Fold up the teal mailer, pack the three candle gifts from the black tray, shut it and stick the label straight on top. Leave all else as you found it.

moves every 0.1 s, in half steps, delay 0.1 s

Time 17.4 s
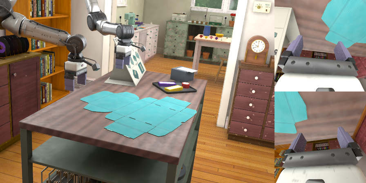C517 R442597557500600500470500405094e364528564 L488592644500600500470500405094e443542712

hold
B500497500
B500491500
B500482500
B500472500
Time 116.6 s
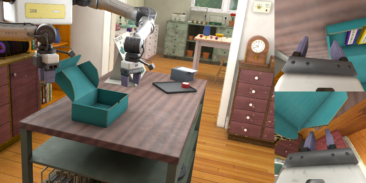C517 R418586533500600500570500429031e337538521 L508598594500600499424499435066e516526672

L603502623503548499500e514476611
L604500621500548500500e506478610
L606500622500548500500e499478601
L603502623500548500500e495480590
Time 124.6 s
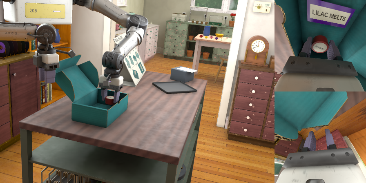C517 R418587534500600500570500429031e337538521 L478618571499600500405499532046e501540643

L500530500
L500516500
L502510501
hold
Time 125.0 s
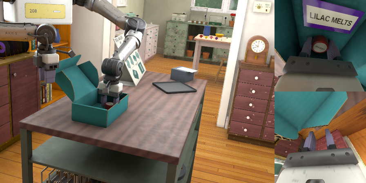C517 R418587534500600500570500429031e337538521 L478623571500600500405500532046e500542642

hold
L500500500500500500514
hold
hold
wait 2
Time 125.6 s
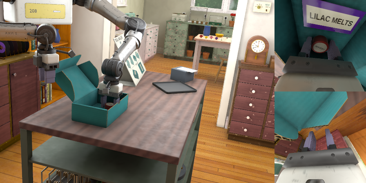C517 R418587534500600500570500429031e337538521 L478623571500600500405500532058e500542642

hold
L501498498
L501486498
R504502498503502499540 L500464500
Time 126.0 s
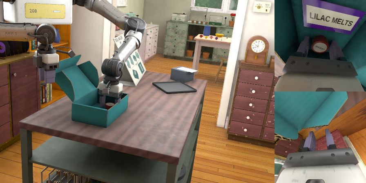C517 R418587534500600500570500428031e337538521 L478621571500600500405500532060e500542642

R523512491511518495540 L502418501
R544524484520536492540 L503382509499498497495
R557530480524544490540 L515392549496490492500e549434552
R558530481525544488540 L523426595492482487500
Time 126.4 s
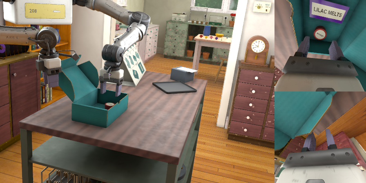C517 R426591530506599512553507416041e341542523 L479602575502600498405503530060e507531648

R556530482525544488539 L519460629490474483500
R557530480527544489500 L501476631486468481495
R556528478526544491500 L451476605484466477500
R556528478524544490500 L401472575482464476495
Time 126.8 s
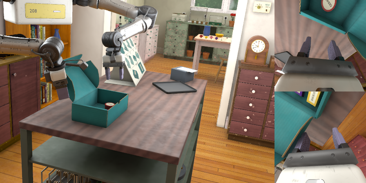C517 R438597527520594527525521406077e348548527 L477594600518598490402519508052e515528668

R554528476524544490500 L372470554481462475500
R556528475525544488500 L369472544481462475495e456556408
R553526478522540488500 L374480526483468479500e439548377
R547522481518536491500 L388490509487474484500e426524363
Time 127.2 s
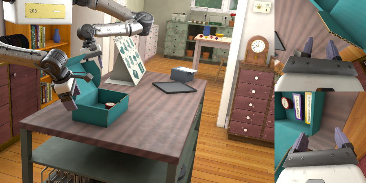C517 R450603522537586534497538408080e356554531 L451589609538591485408535479042e506537651

R532514485512524493500 L421496500492482487500e438502388
R517506492508514496500 L456500497496488492500e460486427
R509502497 L483502500e481480461
R504502501500502500500 L494500501e492482480
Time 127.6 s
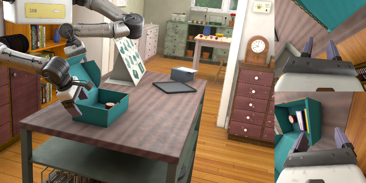C517 R454605520543583535487545411080e359555534 L439588608545588485413539469042e497536633

L497500501500500500500
hold
hold
hold
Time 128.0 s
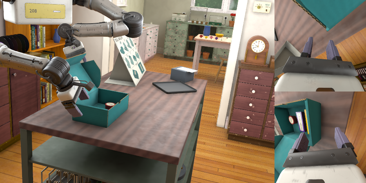C517 R454605520543583535487544411080e359555534 L439588608545588485414539469042e497535632

hold
hold
R508516513 L510488475503500509500e512456496
R516530523 L517478449506500516500e519434496
R517532518 L517480439504500512500e509454494
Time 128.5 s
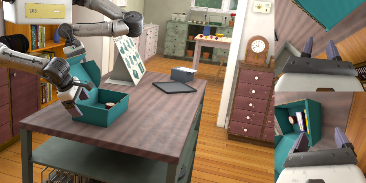C517 R455607522543583535487544411080e361557535 L440587605542590486412536469042e499528632

R504526508 L506488448503500507500e498482492
R494520501 L509488465502500508500e508482506
R497518498 L529484479504500512500
L544482484507500519500
